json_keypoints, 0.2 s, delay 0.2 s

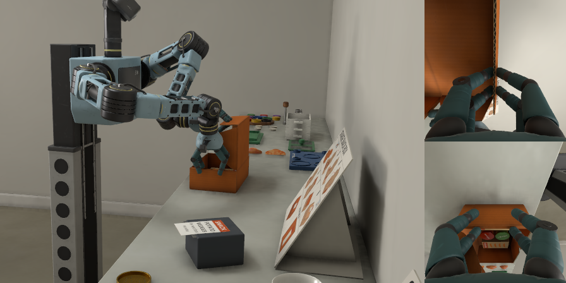R 453 -128 86, 0 28 -96, -100 -2 0, 52, tips 18 -34 131, 19 34 131, -19 34 131, -19 -35 131. L 481 -20 225, 100 2 0, 0 1 100, 0, tips 19 7 129, 19 -7 130, -19 -7 131, -19 7 129. Base. Camera 865 -1739 502, -24 95 -19, 97 25 2
{"right": {"points": [453.7, -161.6, 200.8, 489.5, -127.7, 85.7, 417.3, -129.2, 85.4], "thumb": [18.5, -34.3, 131.3], "index": [18.6, 34.1, 131.1], "middle": [-18.6, 33.7, 131.2], "ring": [-18.6, -34.6, 131.4]}, "left": {"points": [360.6, -22.3, 225.0, 480.6, -19.5, 234.9, 480.6, -19.6, 214.9], "thumb": [18.5, 6.9, 129.2], "index": [18.6, -6.7, 130.5], "middle": [-18.6, -6.9, 130.6], "ring": [-18.6, 6.7, 128.9]}, "base": [0.0, 0.0, 0.000]}

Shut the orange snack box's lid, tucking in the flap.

{"right": {"points": [454.2, -160.2, 191.6, 490.3, -128.1, 75.9, 417.9, -129.4, 75.6], "thumb": [18.5, -34.6, 131.3], "index": [18.6, 34.4, 131.5], "middle": [-18.6, 32.6, 132.7], "ring": [-18.6, -34.7, 131.8]}, "left": {"points": [371.0, -22.9, 185.9, 491.0, -20.4, 196.6, 490.9, -20.5, 174.8], "thumb": [18.7, 12.0, 130.5], "index": [18.6, -8.4, 130.4], "middle": [-18.6, -8.6, 130.4], "ring": [-18.6, 12.0, 130.3]}, "base": [0.0, -0.3, 0.000]}
